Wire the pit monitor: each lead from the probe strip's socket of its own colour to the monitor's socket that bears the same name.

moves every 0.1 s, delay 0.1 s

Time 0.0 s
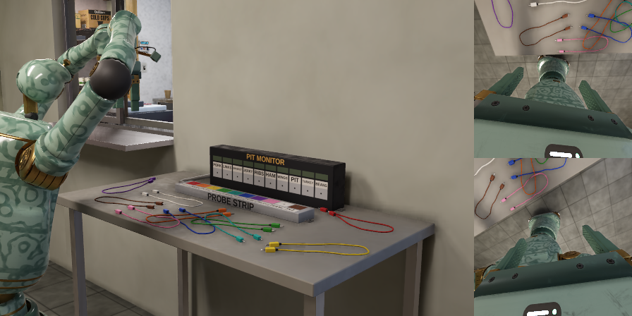C510 R427529623500600501552501415110e432507558 L399533690500600501552500414110e347506732

hold
R499497499 L499497499
R498492499e497493499 L498492499e497492497
R497485499e493483497 L497485499e494484495
R496479498501500499500e488476495 L497479498501500499500e492477494
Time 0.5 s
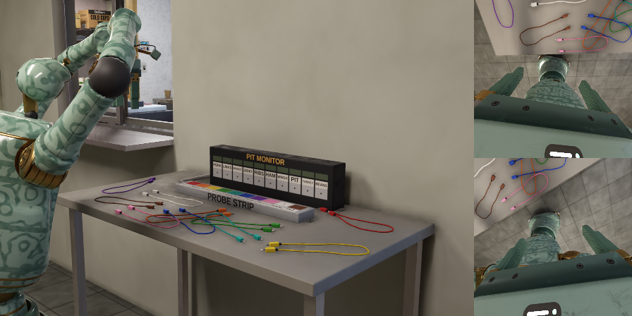C510 R427527623500600501552501415110e431506558 L399531690500600501552501415110e347504732

R493472496501500498500e485472493 L498474498e492475491
R490467494502500497500e484472493 L499472499e493474490
R488467493502500497500e486473492 L499474500e493475491
R488468493501500497500e487475492 L499476500e494476492
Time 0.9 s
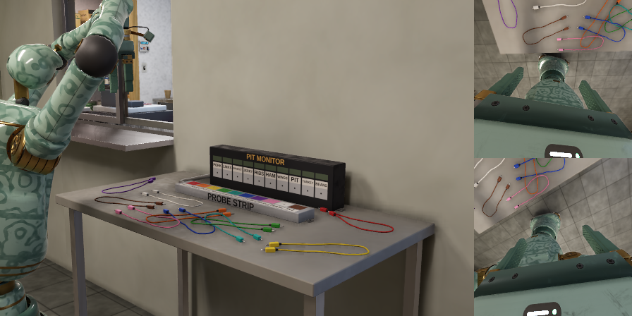C510 R424515621503600503552501415110e425495556 L398520689501600501552501415110e343493728

R490471493501500498500e488475492 L500478500e495477493
R490471493501500498500e488475492 L500477500e495477493
R490470493501500498500e488475493 L500477500e495476493
R490470494501500498500e488475493 L500477500e495476493
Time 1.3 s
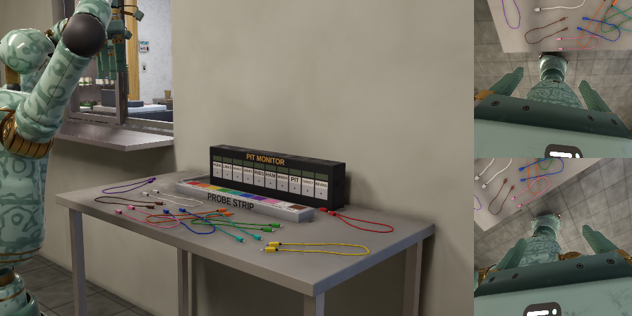C510 R419502618507600505552501414110e420483552 L398510689501600501552501414110e341483725

R490472494501499498500e489475493 L500478501e496477494
R491472494501499498500e489476493 L501478501e496477494
R491472494501500498500e489476494 L501479500e497478494
R492476495501500498500e492477495 L501481500e498479496
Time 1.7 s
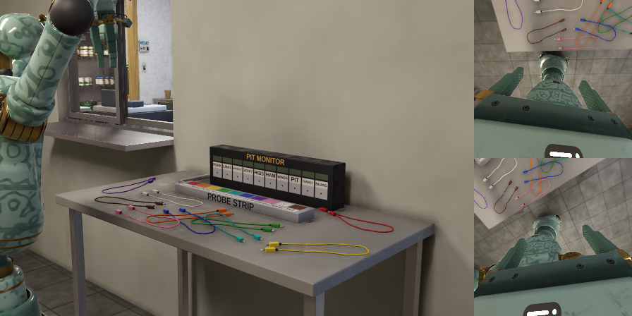C510 R415488616510599508552501414110e414469549 L399499689501600501552501415110e339470722

R494483497e496482496 L501487501499500500500e498483498
R498491499e498490498 Le499491500
Re499497500 L501499501
R500500500
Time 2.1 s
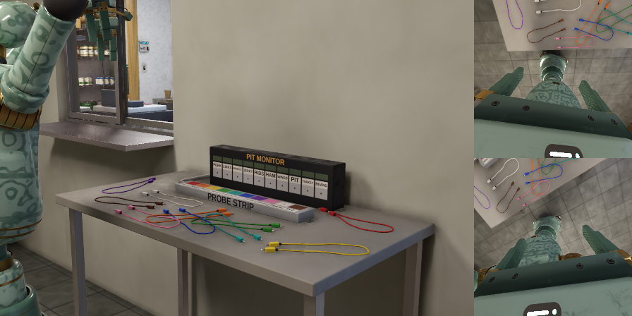C510 R413484615511599508552501415110e412465547 L399496690500600500552500414110e338466721

hold
hold
hold
hold
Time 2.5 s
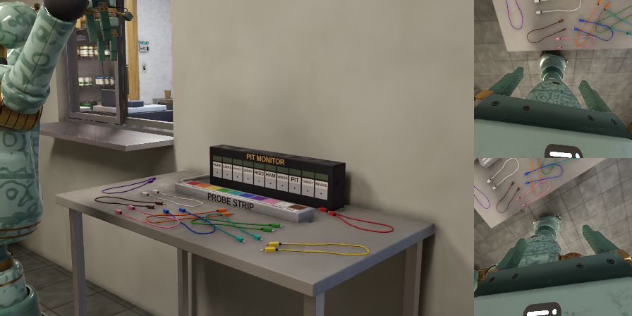C510 R413484615511599508552501415110e412465547 L399496690501600500552500415110e338466721

R501501501
R501503501501499502500
R501505502502498503500e503503497
R501507503503498504500e503504496
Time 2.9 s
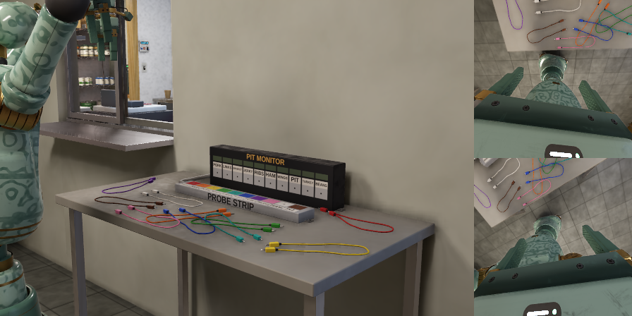C510 R414485615509599509553503415110e413465547 L399496690501600500552500415110e338466721

R501509505504497506500e504506495
R500511507505497508500e506508495
R500512509506497509500e507509494
R498513511508498511500e508510493
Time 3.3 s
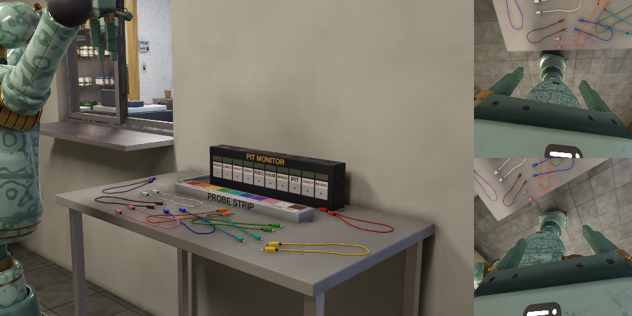C510 R414490619498599517556515418110e416469545 L399496690501600500552500415110e338466721

R496514513510499513500e509512492
R494513514511499515500e509514491
R492512517513501518500e509516490
R491509520515503521500e510518489
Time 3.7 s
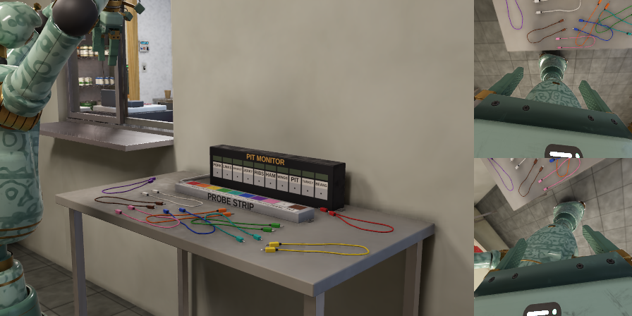C510 R412495624480593529552536423110e419473542 L399496690501600500552500415110e338466721

R490504521516506524500e510519488
R490500522516508526500e509520488
R493495523517512529500e508522487
R499490525517515533500e508524486
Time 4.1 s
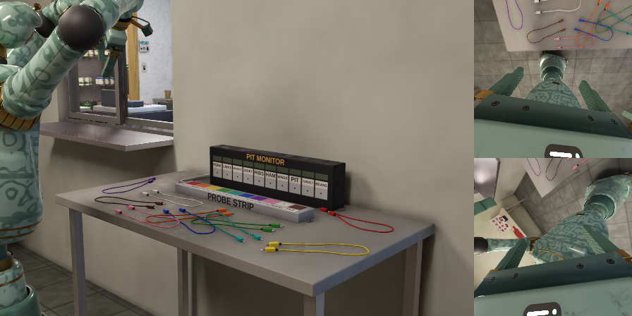C510 R409497633454571552526567431110e423480538 L399496690501600500552500415110e338466721

R507485524516519536500e507525486
R516484522514522539500e505526485
R528485520512525542500e504527485
R540489517510528545500e502527485
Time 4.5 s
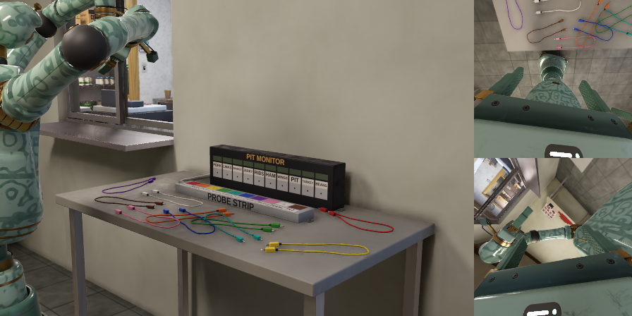C510 R413491643446528579466579449110e425490532 L399496690501600500552500415110e338466721

R552499513506531547500e500528483
R561512507503532548500e499529484
R566528500499532549500e498529485
R567546493496533551500e496529486
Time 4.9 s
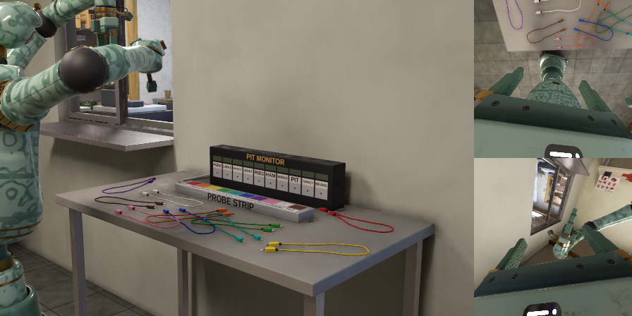C510 R437493648480493598408536484110e426502526 L399496690501600500552500415110e338466721

R562561485493533552500
R554574478489532553500
R543579472488530552500
R531579467488529551500e493518490
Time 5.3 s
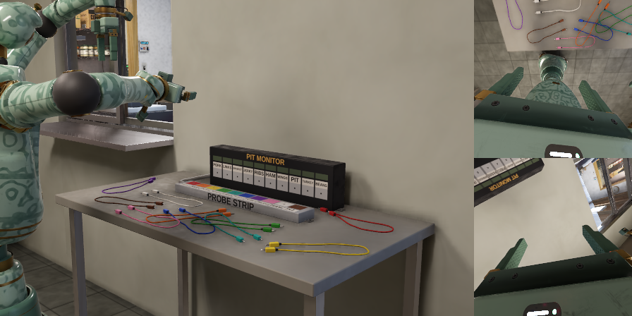C510 R462520641529509595412462530110e424513520 L399496690501600500552500415110e338466721

R520574464488529550500
R511565461488529549500
R504553460489529546500
R499541461491529543500
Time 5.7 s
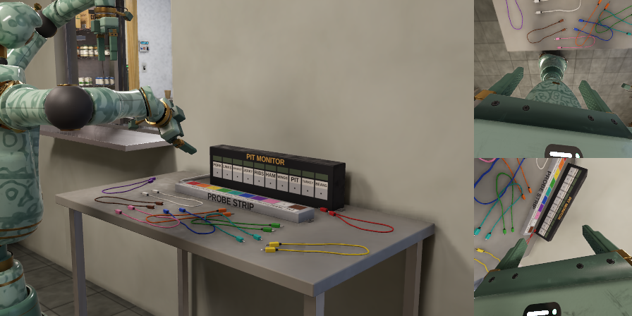C510 R470550625544551574477426564110e421520516 L399496690501600500552500415110e338466721

R495529464492528540500
R492519466493527537500
R489511469493526533500
R487504472493524530500
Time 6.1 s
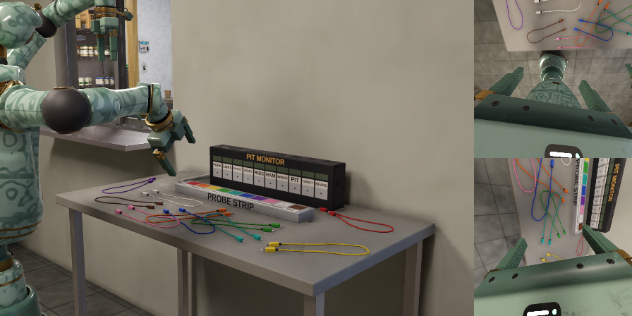C510 R467562609531580552546440565110e419521515 L399496690501600500552500415110e338466721

R486499476493521527500
R486496479493519523500
R486493481494516520500
R486492483494514518500
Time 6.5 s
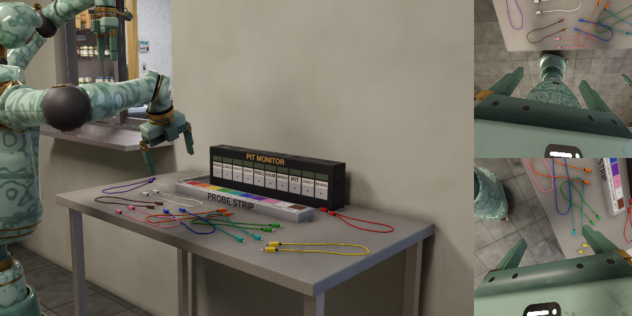C510 R460562598509593537583473548110e419520515 L399496690501600500552500415110e338466721

R487492486495512515500
R489491488495509512500
R491492490496507510500
R493493492497505508500
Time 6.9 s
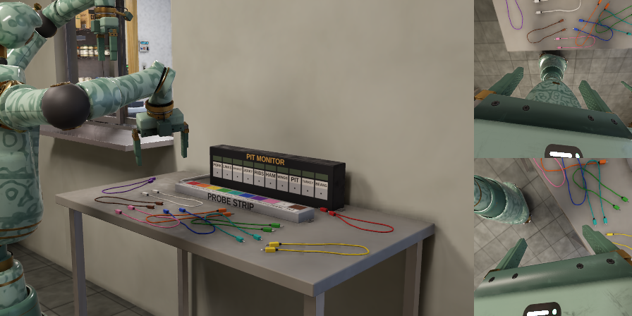C510 R455559593497595531592491538110e419519515 L399496690501600500552500415110e338466721

R495495494497504506500
R496496496498503504500
hold
hold
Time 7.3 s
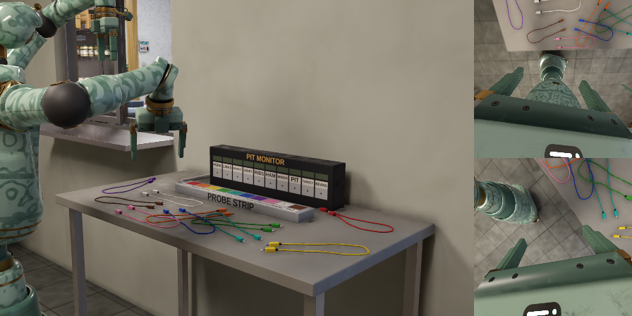C510 R453558591491595528595500532110e420518516 L399496690501600500552500415110e338466721

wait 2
L501502498499500500500
R499499500 L502505494498500500500
L504509491496499501500e505503501
L506512487493498501500e505504502
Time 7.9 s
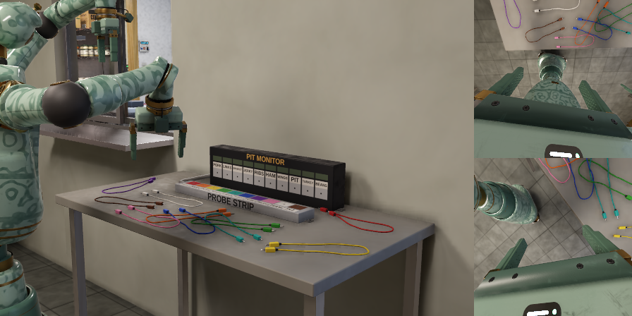C510 R453557591491596528595500532110e420518516 L400498687500600497552498415110e340467722

L508515482491498500500e507507504
L508517477489497500500e509510505
L508519472486495501500e510512506
L508519466483493503500e511513506
